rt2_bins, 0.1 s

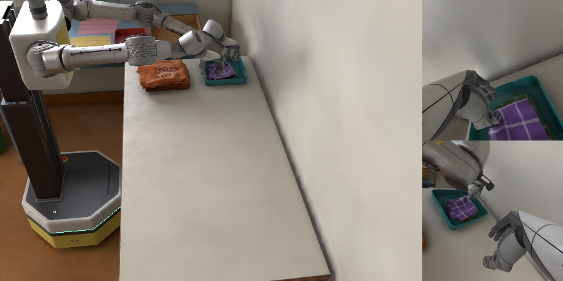R 748 -20 166, 0 0 -100, 91 41 0, 44, tips 14 21 134, 25 81 136, 7 81 135, -12 81 131. L 887 221 75, -1 4 -100, -93 -36 -1, 30, tips 15 -28 134, 25 -74 135, 6 -74 135, -11 -74 132. Base. Camera 519 -1684 1288, 11 73 -68, 99 -13 2

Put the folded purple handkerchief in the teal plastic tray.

0 128 128 128 128 128 128 147 128 128 128 128 128 128 128 128 128 128 128 128 129 128 130 127 127 127 181 128 128 128 128 128 128 128 128 128 128 128 128 128 128 128
